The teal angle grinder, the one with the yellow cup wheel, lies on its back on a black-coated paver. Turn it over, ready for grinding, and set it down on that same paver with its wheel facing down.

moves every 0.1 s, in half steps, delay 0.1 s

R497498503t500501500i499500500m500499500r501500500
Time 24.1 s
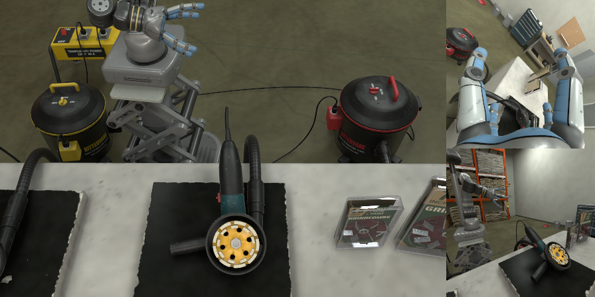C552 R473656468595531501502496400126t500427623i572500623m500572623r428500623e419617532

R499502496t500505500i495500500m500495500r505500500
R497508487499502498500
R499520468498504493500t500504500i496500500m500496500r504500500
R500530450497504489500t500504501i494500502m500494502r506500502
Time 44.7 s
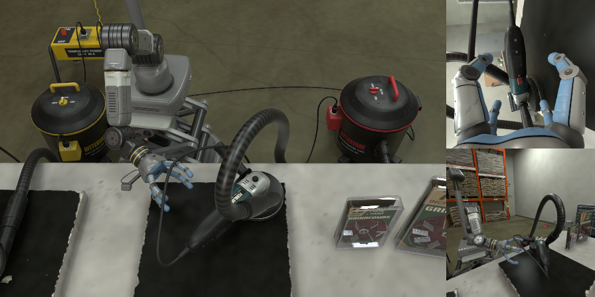C552 R458731396573525436538563568112t500437623i563500623m500563623r438500623e417674486

hold
hold
R499502502502500501500t500503500i498500500m500498500r501500500
R499508502505500504500t500512500i488500500m500489500r512500500
R502516501509498507500t500512500m500489500
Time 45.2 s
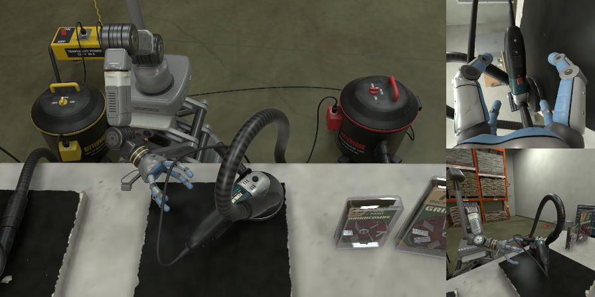C552 R458731396572526436538562568111t500438623i563500623m500562623r437500623e417674486

R502522499510498509500i488500500m500489500r512500500
R505524497509500511500t500505500i488500500m500489500r512500500
R504522499509500513500t500503500i495500500m500495500r505500500
R502522499509500511500t500504500i495500500m500495500r505500500
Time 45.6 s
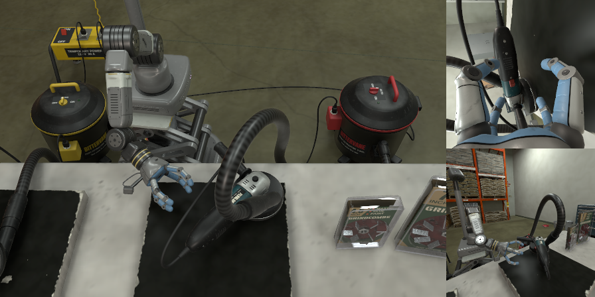C552 R459736396571535439533560573087t500449623i549500623m500550623r451500623e418675485

R502522499509500511500t500506500i497500500m500496500r503500500
R502516499508500508500t500500501i492500499m500492499r508500499
R502508501505500505500t500511499i476500495m500476495r524500495
R499502502t500505499i493500499m500493499r507500499
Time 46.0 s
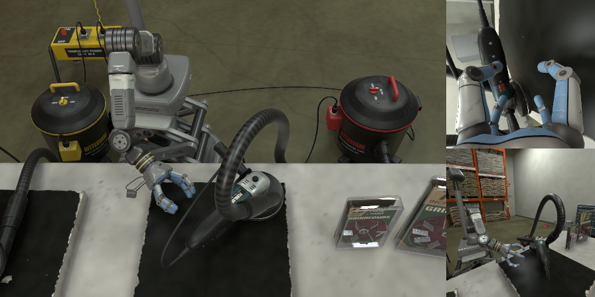C552 R460741395568545441529558577076t500454623i543500623m500544623r456500623e419676484

Rt500518496i483500496m500483496r517500496
Rt500497500i512500502m500512502r488500502
Rt500495501i512500502r488500502
hold
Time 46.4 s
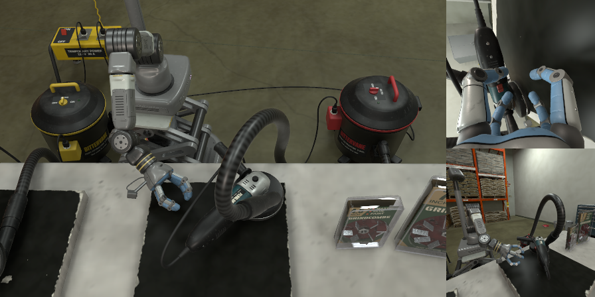C552 R460742395567546442528557577050t500466621i529500621m500529621r471500620e419676484

hold
hold
hold
hold
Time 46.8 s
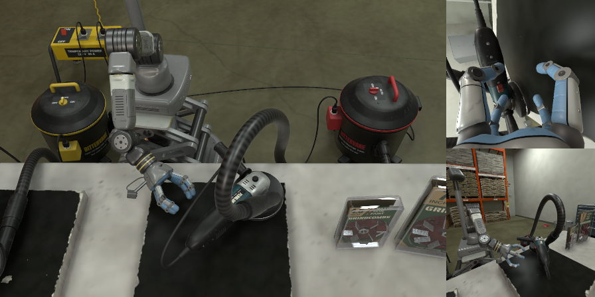C552 R460741395567546442528557577072t500457623i542500623m500542623r458500623e419676484

hold
hold
R494492507501500502500t500489500i511500500m500511500r489500500
R489482511t500477500i523500500m500523500r477500500
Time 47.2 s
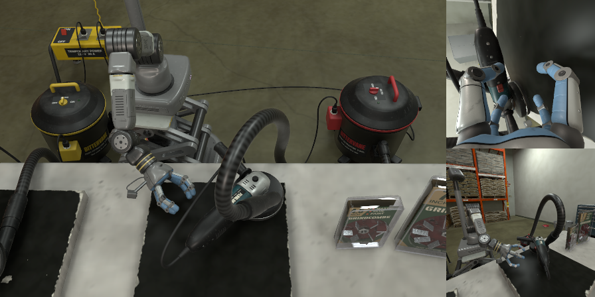C552 R460741395567546442528557577072t500457623i542500623m500543623r457500623e419676484

R481466517503500503500t500480500i522500500m500522500r478500500
R475452522505500505500t500486499
R475438524507500506500
R475430524507500506500
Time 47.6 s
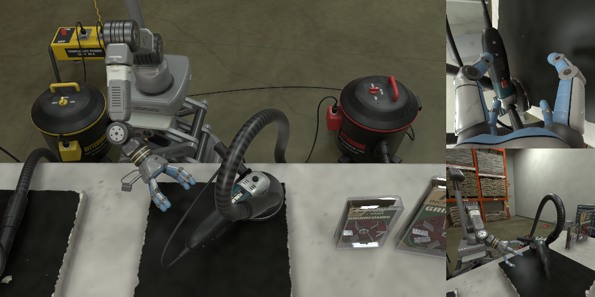C552 R456735398566549443526556578115t500436623i564500624m500564623r436500623e418671488

R478426521506500508500t500499500
R483424516506500508500
R487428511505500505500
R489436509505500504500
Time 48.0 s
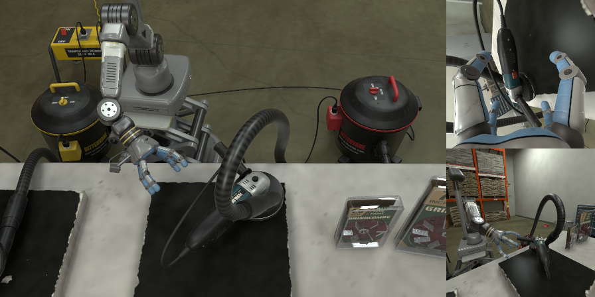C552 R452720402563555445524554581119t500434623i566500623m500566623r434500623e417664497

R492452506503500503500
R495470505501500502500
R497486503
hold
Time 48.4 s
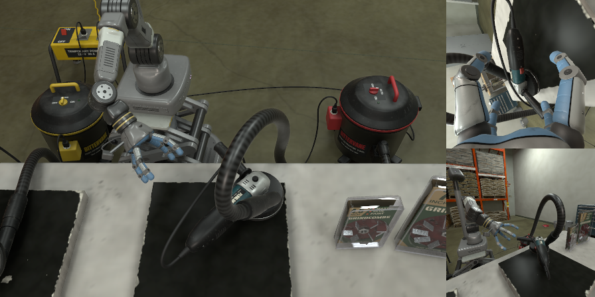C552 R450710403561558446522553582119t500434623i566500623m500566623r434500623e417662500

hold
hold
hold
hold
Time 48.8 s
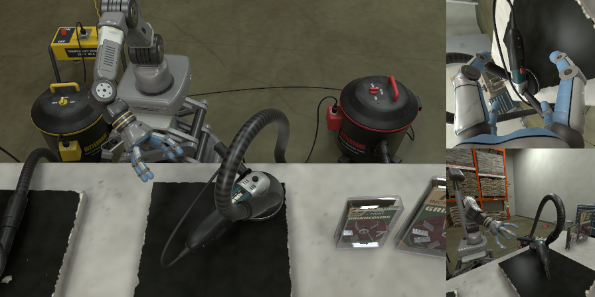C552 R450709403561558446522553582119t500434623i566500623m500566623r434500623e417662501

R499498502
hold
hold
hold
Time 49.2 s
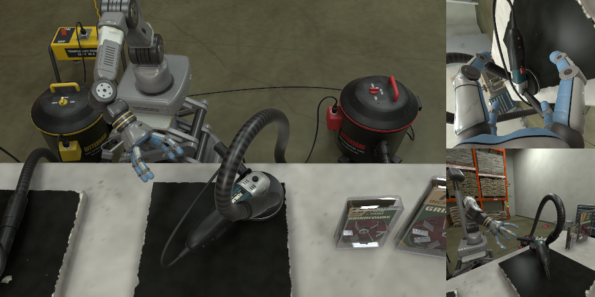C552 R450709403561558446522553582119t500434623i566500623m500566623r434500623e417662500

done
